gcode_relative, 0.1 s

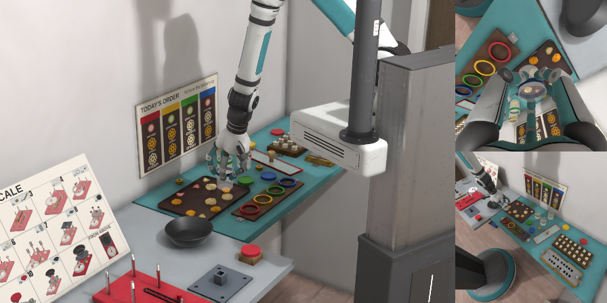R 439 231 143, 22 9 -97, 92 31 24, 51, tips 0 -20 147, 21 -7 148, 20 29 148, -26 37 148, -31 -10 148. Base. Camera -1065 1154 971, 78 -48 -40, -53 -85 -1

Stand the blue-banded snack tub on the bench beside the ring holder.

G91 G1 X-9.7 Y2.7 Z-2.4 A0.0 B0.0 C0.0 S36.1
